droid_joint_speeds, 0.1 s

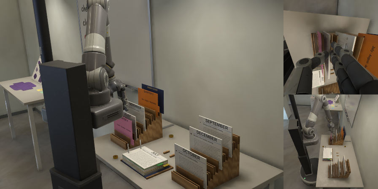R joints -32 28 8 127 -54 26 92, 455 242 224, 26 -8 -96, 92 -27 27, 1, tips 0 -18 175, 30 9 189, 0 6 188, -30 12 190. Torso joints 920. Base. Camera -889 -1152 861, 71 64 -28, 66 -75 -6

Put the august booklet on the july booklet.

[-0.14, 0.16, -0.17, 0.00, -0.15, -0.18, 0.28, 0.99, 0.000, 0.000, 0.000, 0.000, 0.000, 0.000, 0.000, 0.000, 0.000, 0.000, 0.000, 0.000, 0.000, 0.000, 0.000, 0.00]
